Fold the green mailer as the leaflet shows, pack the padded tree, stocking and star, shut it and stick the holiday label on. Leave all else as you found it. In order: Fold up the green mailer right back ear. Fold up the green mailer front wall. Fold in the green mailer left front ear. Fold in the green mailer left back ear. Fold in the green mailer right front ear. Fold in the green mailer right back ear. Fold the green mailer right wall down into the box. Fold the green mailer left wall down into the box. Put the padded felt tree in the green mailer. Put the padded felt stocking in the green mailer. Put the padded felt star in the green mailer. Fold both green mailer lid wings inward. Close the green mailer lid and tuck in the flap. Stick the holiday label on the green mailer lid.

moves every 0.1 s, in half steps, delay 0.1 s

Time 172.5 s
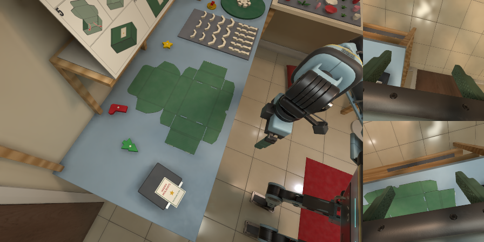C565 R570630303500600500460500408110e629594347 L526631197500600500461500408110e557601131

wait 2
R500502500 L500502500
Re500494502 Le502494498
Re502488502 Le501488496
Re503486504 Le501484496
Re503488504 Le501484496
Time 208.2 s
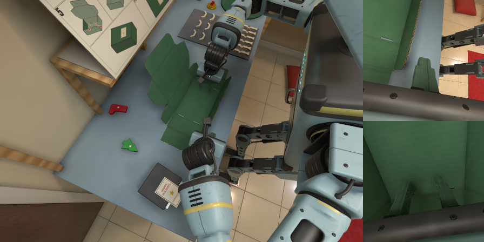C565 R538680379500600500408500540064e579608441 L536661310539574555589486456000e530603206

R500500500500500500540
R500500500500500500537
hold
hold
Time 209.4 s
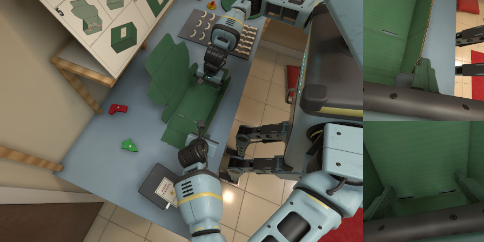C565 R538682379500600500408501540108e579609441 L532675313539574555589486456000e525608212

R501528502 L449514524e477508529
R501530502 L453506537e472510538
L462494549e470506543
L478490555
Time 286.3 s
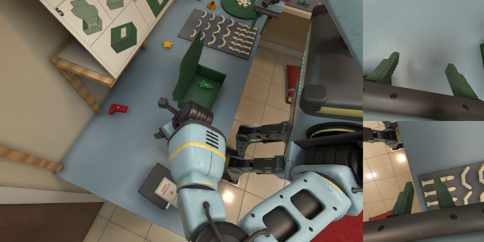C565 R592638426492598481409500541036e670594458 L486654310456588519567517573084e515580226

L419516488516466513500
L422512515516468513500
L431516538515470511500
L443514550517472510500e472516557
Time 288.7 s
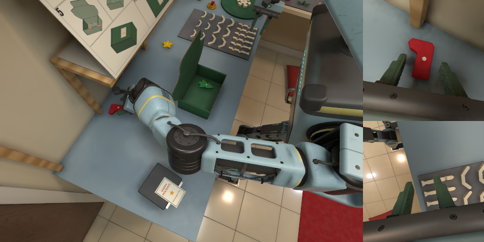C565 R592638426492598481409500541036e670593458 L436677348433573508512500599060e507607282

hold
hold
L500500500
hold
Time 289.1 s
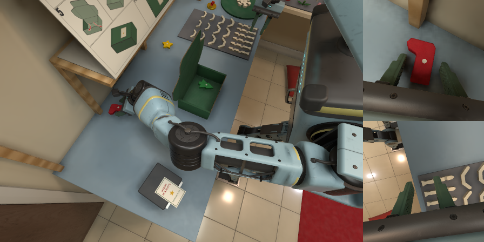C565 R592638426492598481409500541036e670593458 L434680348432573508512500599060e507608283

hold
L500500500500500500460
L500500500500500500460
L500500500500500500461
hold
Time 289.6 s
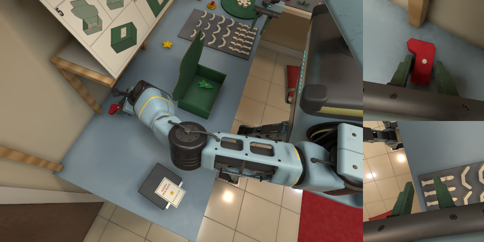C565 R592638426492598481409500541036e670593458 L434680348432573508512500599031e507608283

hold
hold
hold
hold
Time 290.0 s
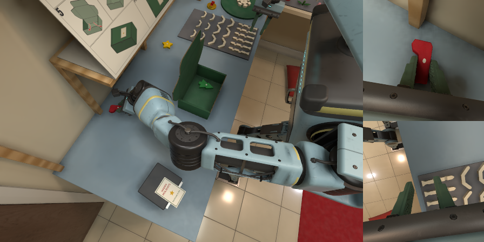C565 R592638426492598481409500541036e670593458 L434680348432573508512500599021e507608283

hold
hold
L512468486e489468474
L526438469
L533436449
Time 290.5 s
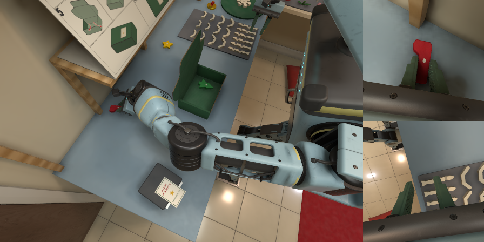C565 R592638426492598481409500540036e670594458 L437673346432573508512500599020e505602277

L533460439
L519482457
L506494484
hold
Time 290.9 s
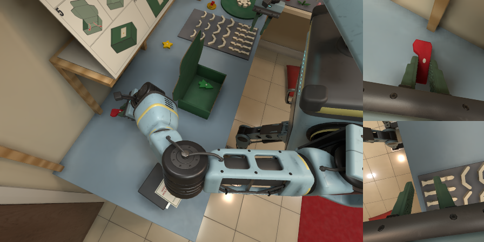C565 R592637426492598481409500541036e670594458 L442668337432573508512500599020e504598266

hold
L512492471497506497500
L524486444491514493500
L530484431487522490500
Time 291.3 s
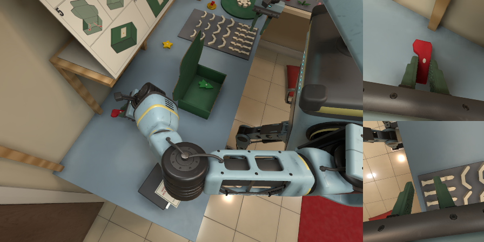C565 R592638426492598481409500540036e670594458 L444666331434575509517503599020e504595259

L530486433484526487500e510462431
L532486437484528487500
L538486441486530487500
L544490445486530487500
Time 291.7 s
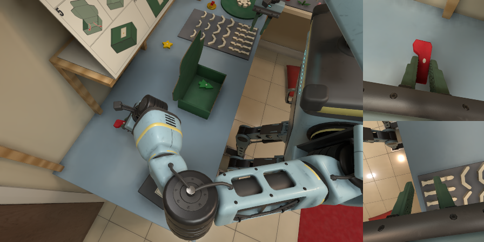C565 R592638426492598481409500541036e670593458 L452664317444582513538512592020e507588244

L547488452486528488500
L555490460489528489500
L559490469489528489500e521480452
L563492480489530489500e518480464
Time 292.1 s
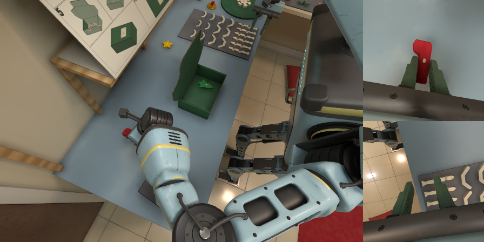C565 R592638426492598481409500541036e670593458 L463661308453587516557516580020e512585232

L568494491489530489500e514484472
L572494502491530489500e510490483
L576492509492532490500e508488488
L578490515494534490500e505486496
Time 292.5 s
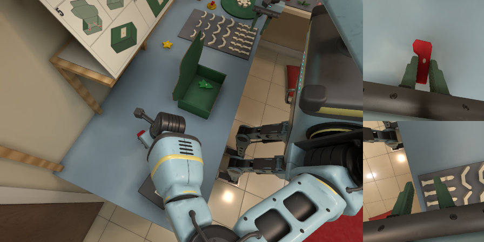C565 R592637426492598481409500541036e670593458 L479659308464591520576516563020e514582227

L579486519494536490500
L575480525494536490500
L570470531496536491500
L565468540498536490500
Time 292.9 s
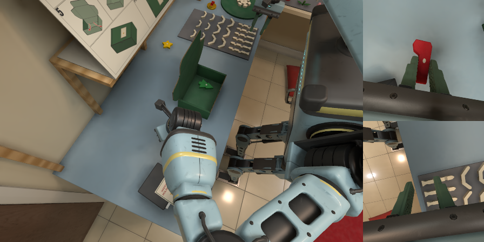C565 R592638426492598481409500541036e670594458 L495655313476594523591513540020e514578228

L559466547498538490500e491476530
L555470553499538492500e487476542
L553476560501536491500e484482546
L552484563502536490500e484486555
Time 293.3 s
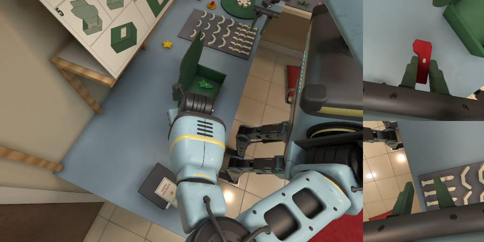C565 R592638426492598481409500541036e670594458 L508649325490596527599507513020e512574236

L549488566503538492500e483490553
L548490567504538494500
L548494567506536493500
L546496568508536494500
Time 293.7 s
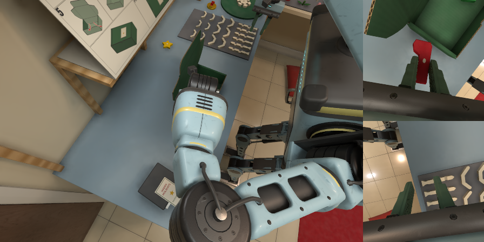C565 R592638426492598481409500541036e670593458 L518646339503595531599502485020e508573249

L546500568508536494500
L547506569508534494500e489518566
L545516572509530496500e491522571
L540540570506518498500e493526577
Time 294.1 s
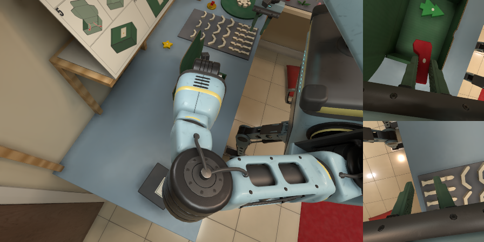C565 R592637426492598481409500541036e670593458 L527647353514593534593500463020e505577263

L533566564504506498500e496534578
L522588547
L511594530
L502582514
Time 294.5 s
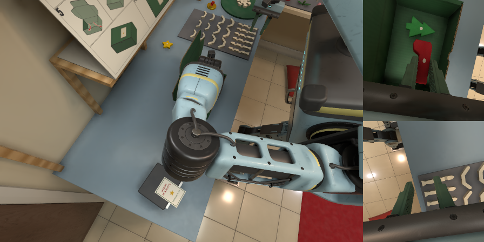C565 R592638426492598481409500541036e670594458 L533665365516592535591500458020e505587277

L499562503
L499544498
L499532498
L498518501
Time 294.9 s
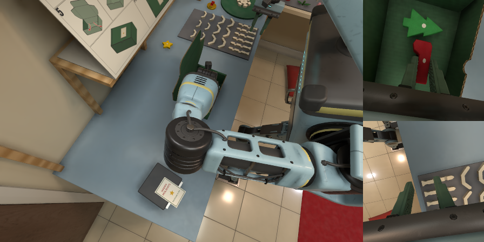C565 R592638426492598481409500541036e670594458 L533675366516592535591500458020e505594279

L500506500
hold
hold
L500500500500500500500
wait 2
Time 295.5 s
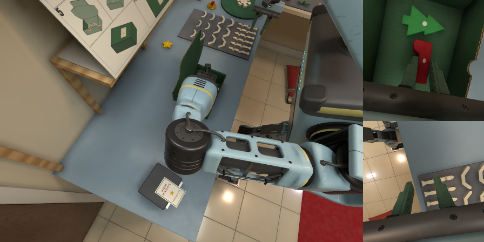C565 R592638426492598481409500541036e670594458 L533676366516592536591500458020e505594279

hold
R459512511500514504540 L500500500500500500522
R416524522499526509540
R396528526498530510540
R396528526498530510530 L497494499
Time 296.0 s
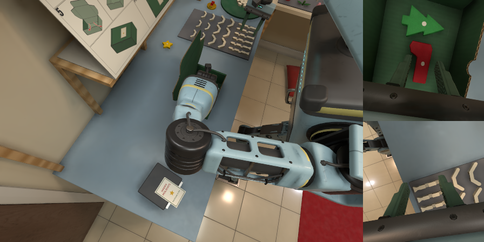C565 R578642430485597482416496554067e660593462 L533676366516592536591500458042e505594279

R398528526498530510500 L493460483498500501500
R401526527496530510500 L489422470
R401526527496530510500e430498510 L491400469
R399528527496530510500 L496400469
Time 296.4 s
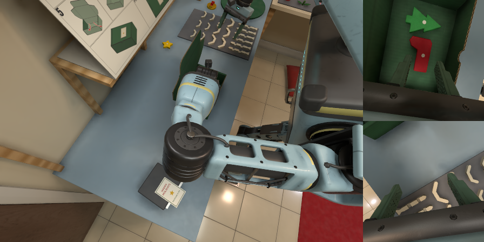C565 R554648436473595484432493573083e645593465 L531659360516592536591501459042e504586271

R397526528495530513500 L496412454e506448443
R399526527492530512500 L495430432e509458424
R399522527492530512500 L493454412e512472404
R398524526492530512500 L492476397
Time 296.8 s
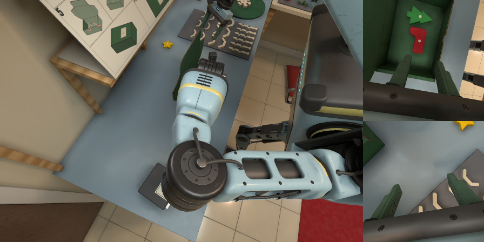C565 R532654443463592486450493587083e630595465 L530646344516592535591500459042e506577255

R399524527492530512500 L490486394
R397522528490530513500 L489484396
R401528528490528513500 L488486394496500500500e542508389
R403530528490526513500 L488486394494500500500e551506394
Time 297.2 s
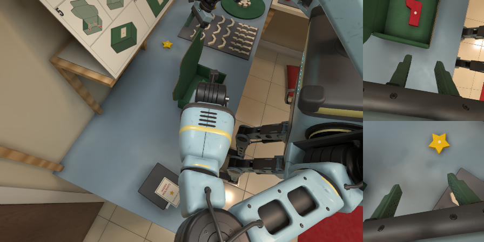C565 R511659449452587489470496595083e614599462 L528642322515593535591500459042e514578230

R403530528489524511500 L487486392493500503500e558510402
R410532523490520508500 L485488391489500505500e562518409
R442516516494512507500 L483484392489500505500e568520415
L485484391488498503500
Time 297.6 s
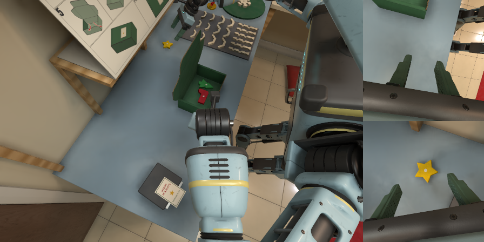C565 R496665453447584489481501598083e601604457 L525640301513595529591500459042e528582209

R499498503501502502500 L489484392488498503500
R500498500 L491486391489498505500
L491492391489498505500
L492492397489498505500
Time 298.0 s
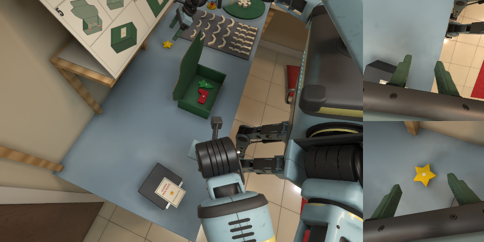C565 R496664453446584490482500598083e601604457 L523637275509597522592500461042e545591193

L494496435
L499498477
L499500498496500500500
L498500501
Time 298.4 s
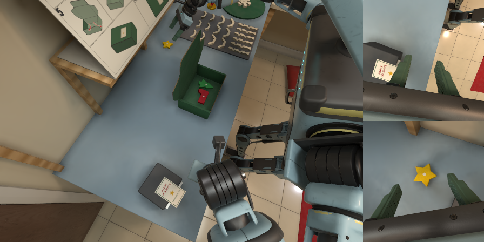C565 R496664453446584490482500598083e601604457 L523636269508598520592500461042e552595190

hold
hold
hold
R488530496
R477558492
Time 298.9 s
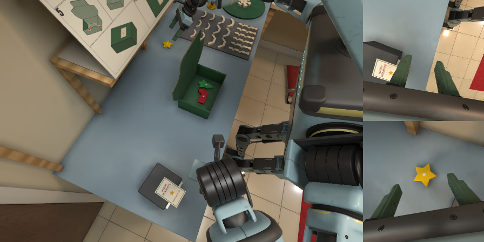C565 R495666453446584490482500598083e599605456 L523636269508598519592500461042e551594190

R476564490
R478550494
R483540496
R488532496
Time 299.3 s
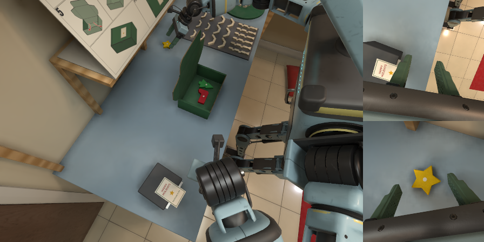C565 R491677451447584490482500598083e593612451 L523636269508598519592500461042e551594190

R493518499
hold
R501500502
hold
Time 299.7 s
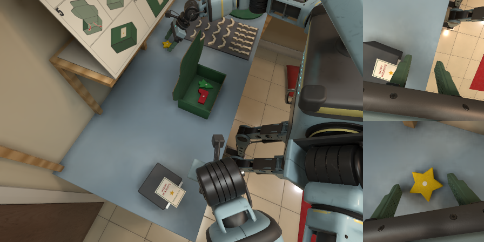C565 R489681451446584490482500598083e592613450 L523636269508598519592500461042e551594190

R501500502500500500460
R500500500500500500460
R500500500500500500462
hold
hold
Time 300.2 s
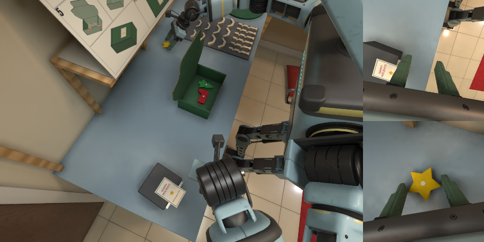C565 R489681451446584490482500598057e592613450 L523636269508598519592500461042e551594190

hold
hold
hold
hold
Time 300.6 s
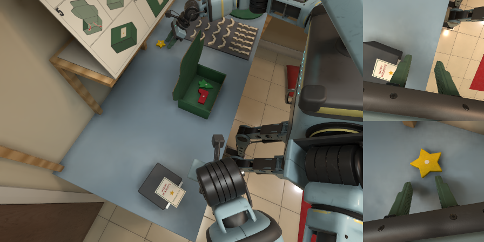C565 R489681451446584490482500598041e592613450 L523636269508598519592500461042e551594190

hold
R497494499500516500540
R495488498500532500540
R493484499500536500535
R493488499500536500500
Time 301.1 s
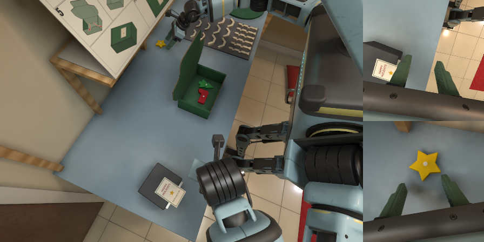C565 R488678451446584502503500600083e592610451 L523636269508598519592500461042e551594190

R484494503500532500500
R476502506500528500500
R474508506500526500500
R476512506500522500500
